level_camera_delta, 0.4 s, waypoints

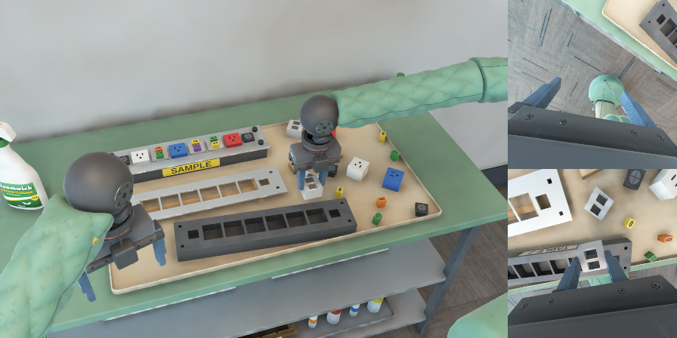R 148 884 854, 0 100 1, 96 0 28, 44. L -199 691 459, 0 100 0, 83 0 55, 110. Camera 1004, 1 70 71, 100 -1 0

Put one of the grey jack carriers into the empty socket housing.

R466521446499510500487 L500500500500500500500
